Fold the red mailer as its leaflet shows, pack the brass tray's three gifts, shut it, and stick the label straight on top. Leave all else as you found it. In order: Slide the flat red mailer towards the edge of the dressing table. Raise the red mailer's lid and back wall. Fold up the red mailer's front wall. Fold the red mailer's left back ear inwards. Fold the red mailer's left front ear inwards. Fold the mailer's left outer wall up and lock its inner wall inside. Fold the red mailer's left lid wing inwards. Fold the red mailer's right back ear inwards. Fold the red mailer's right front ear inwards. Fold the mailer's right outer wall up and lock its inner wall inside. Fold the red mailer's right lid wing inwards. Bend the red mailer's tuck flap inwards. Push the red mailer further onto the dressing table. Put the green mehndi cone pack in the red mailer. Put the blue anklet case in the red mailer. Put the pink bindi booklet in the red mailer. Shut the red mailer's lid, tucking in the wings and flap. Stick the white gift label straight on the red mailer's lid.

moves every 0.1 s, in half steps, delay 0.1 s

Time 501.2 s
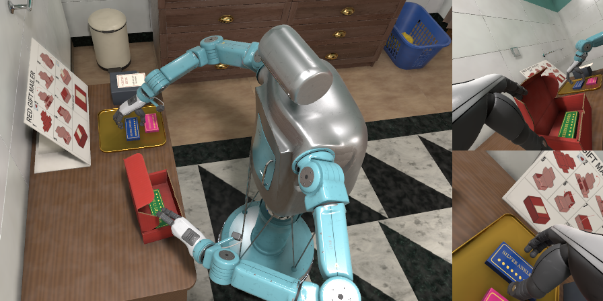C552 R432803513498600499402498478062t516509624i521586625m504585625e507754573 L485769391471578555575554463096t515512623i522394624m504394625e583737330

R500520500
hold
hold
R500504500t499503500i500496500m500497500
Rt499506500i500494500m500495500
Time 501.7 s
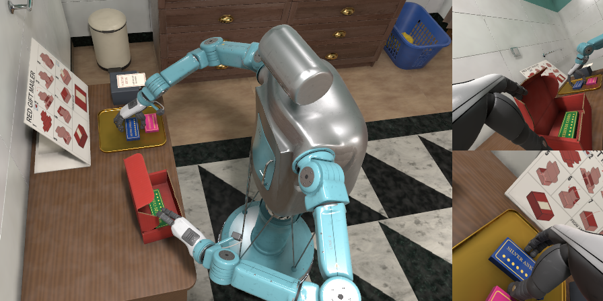C552 R432807513498600499402498478062t516509624i521585625m504585625e507755572 L485769391471578555575554463096t515512623i522394624m504394625e583737330

Rm500495500
Ri500495500m500495500
Rt500505500i500495500m500495500
Rt500505500i500495500m500495500
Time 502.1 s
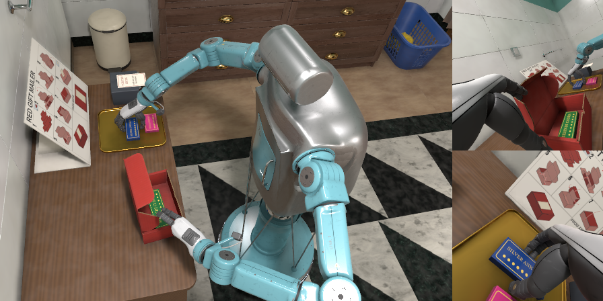C552 R432807513498600499402498478052t515511624i521579625m504579625e507755572 L485769391471578555575554463096t515512623i522394624m504394625e583737330

Rt500505500i500496500m500495500
Rt500505500i500496500m500495500
Rt500503500i500499500m500501500
Rt500507500i500498500m500500499
R500496500t501512499i500496499m500498499
R500484500i500495499
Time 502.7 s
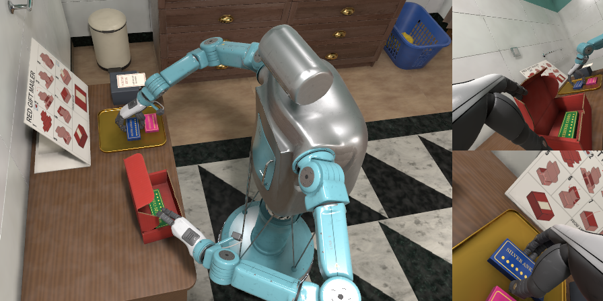C552 R432807513498600499402498478048t515512624i521575625m504575625e507755572 L485769391471578555575554463096t515512623i522394624m504394625e583737330

R500460500t501511499i500493499m500495500
R500446500i500492499m500495499
R500460500
R500484500t500511499
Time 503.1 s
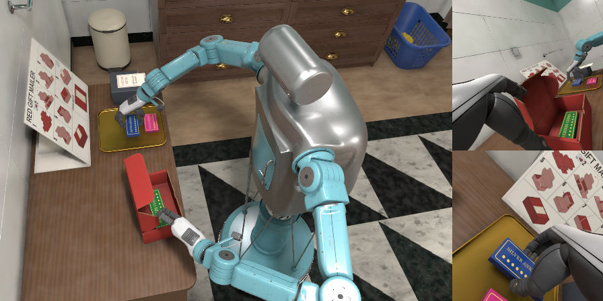C552 R432800513498600499402498478045t515514624i521574625m504575625e507753573 L485769391471578555575554463096t515512623i522394624m504394625e583737330

hold
hold
R521472472500496500500
R543448444500494500500
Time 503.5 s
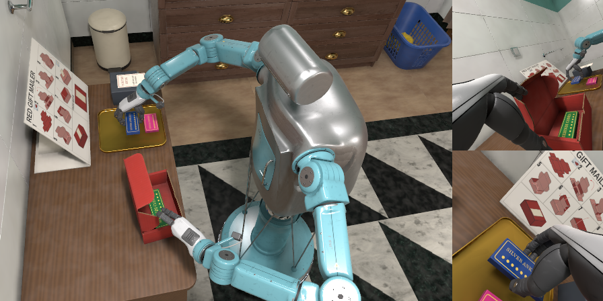C552 R432798513498600499402498478045t515514624i521574625m504574625e506752573 L485769391471578555575554463096t515512623i522394624m504394625e583737330

R556446429500492500500
R559462426500492500500
R562476420500492500500
R565486418500492500500e472516461
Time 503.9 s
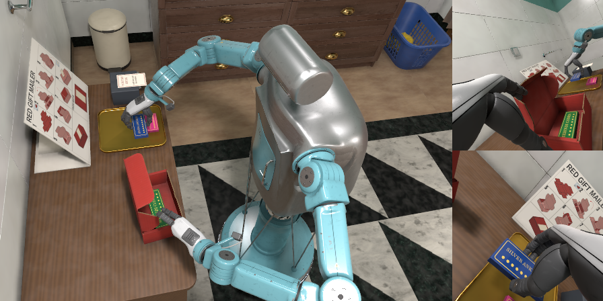C552 R443788500497600499404497473045t515514624i521574625m504574625e503753570 L485769391471578555575554463096t515512623i522394624m504394625e583737330

R567488416500490500500
R564490416501490499500
R552494409
R540500402
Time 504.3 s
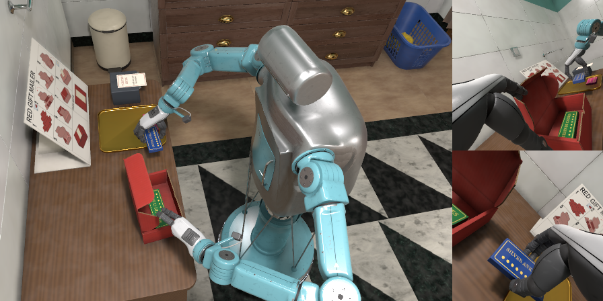C552 R457785482497600499406497467045t515514624i521574625m504574625e497757560 L485769391471578555575554463096t515512623i522394624m504394625e583737330

R535500399
R535500399
R534502398e481510400
R528502398e487504400
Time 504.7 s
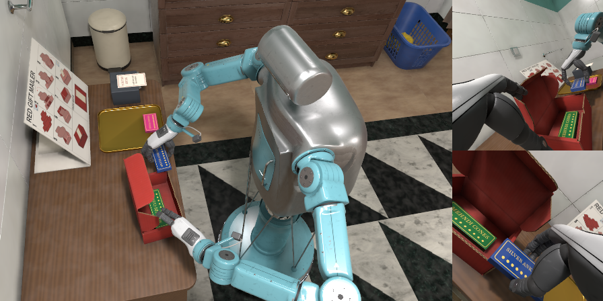C552 R465785461498600500406498466045t515514624i521574625m504574625e491763538 L485769391471578555575554463096t515512623i522394624m504394625e583737330

R511502397e491498399
R494506396e495494404
R483518399e500492412
R478530409
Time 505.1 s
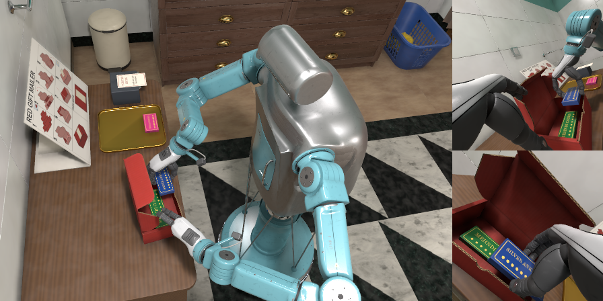C552 R468786439498600500406498466045t515514624i521574625m504574625e489762516 L485769391471578555575554463096t515512623i522394624m504394625e583737330

R484540444
R492546480
R499550499
R500550500497500500500
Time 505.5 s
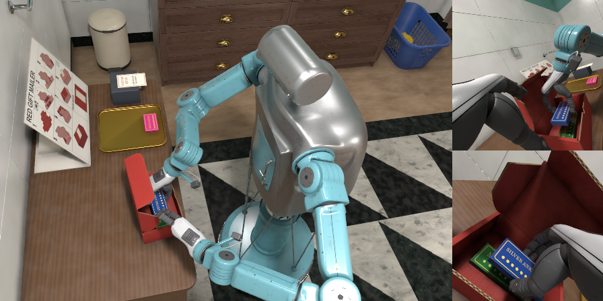C552 R465794426498600500406498466045t515514624i521574625m504574625e491763506 L485769391471578555575554463096t515512623i522394624m504394625e583737330

R500536500
R499522501
R499514501
R500512500
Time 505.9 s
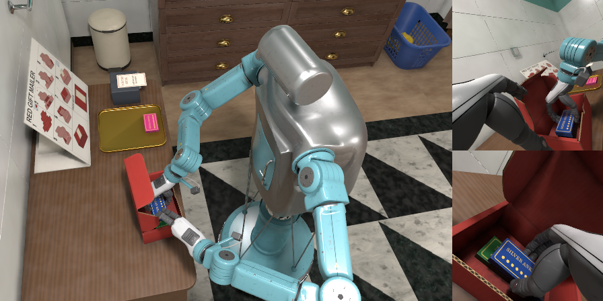C552 R465802425498600499406498466045t515514624i521574625m504574625e493767507 L485769391471578555575554463096t515512623i522394624m504394625e583737330

R500508500
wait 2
Rt500506500i500497500m500498500
Rt499500500i500499500m500499500
Rt500499500i500501500m500501500
Rt500499500i500502500m500502500
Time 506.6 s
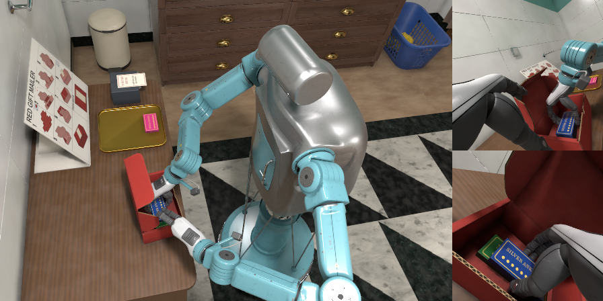C552 R465803425498600499406498466047t515513625i521575625m504575625e494767507 L485769391471578555575554463096t515512623i522394624m504394625e583737330

Rt500498500i500502500m500503500
Rt500497500i500503500m500503500
Rt500494500i500509500m500508500
Rt500497500
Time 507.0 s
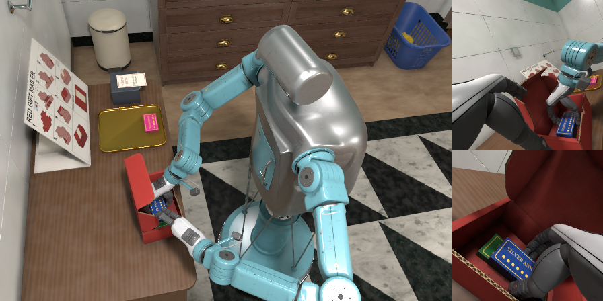C552 R465804426498600499406498466053t515510625i521578625m504578625e494767507 L485769391471578555575554463096t515512623i522394624m504394625e583737330

Rm500505500
hold
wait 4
R500492500
R500476500
